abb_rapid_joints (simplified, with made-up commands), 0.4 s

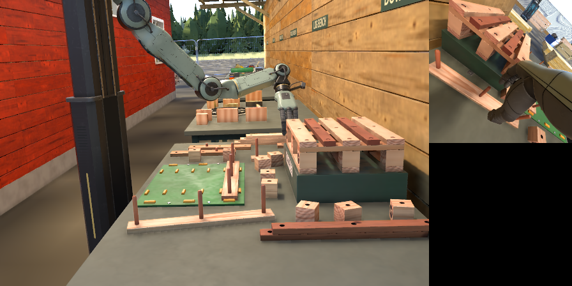R joints -36 38 65 -38 -112 98, 634 253 125, 0 0 -100, 28 -96 0, 80, tips 20 7 149, 27 106 150, 6 106 150, -16 106 146. Torso joints 717. Base. Camera 828 -1412 459, -30 93 -22, 95 29 -5
MoveAbsJ [-36.2,37.7,65.4,-37.9,-112.2,97.8], v10, fine, tool0;
g_MoveTo 80.1;
Set_thumb [19.5,6.6,148.8];
Set_index [27.1,105.9,150.3];
Set_middle [5.5,105.6,149.8];
Set_ring [-15.9,106.0,145.5];
Set_torso [717.2];
Set_base [0.0,0.0,0.0];

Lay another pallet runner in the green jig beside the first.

MoveAbsJ [-36.2,37.6,66.1,-38.0,-112.5,97.4], v30, fine, tool0;
g_MoveTo 80.7;
Set_thumb [19.6,6.0,148.8];
Set_index [27.0,106.2,150.3];
Set_middle [5.6,106.2,149.8];
Set_ring [-15.9,106.2,145.5];
Set_torso [707.4];
Set_base [0.2,0.0,0.0];
